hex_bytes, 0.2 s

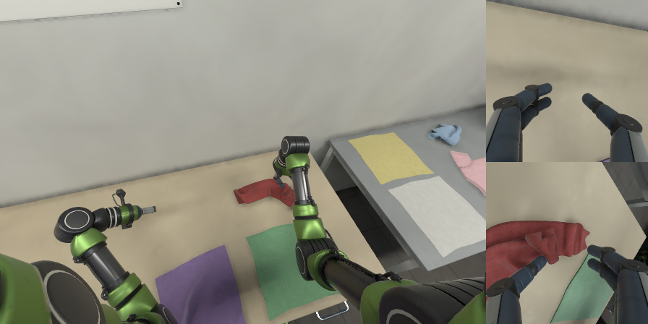R 201 729 438, 34 90 -26, 73 -43 -54, 62, tips 0 -40 146, 12 38 146, -12 39 147. L -370 698 311, 0 89 46, 97 -12 22, 45, tips 0 32 146, 12 -31 147, -12 -31 146. Base. Head 0 52. Camera 1598, 0 78 62, 100 0 0

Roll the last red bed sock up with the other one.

7F586F7F196A8197DD822800800800800800800800800800800800800800800800A46800800800800800800800800800800800800800800
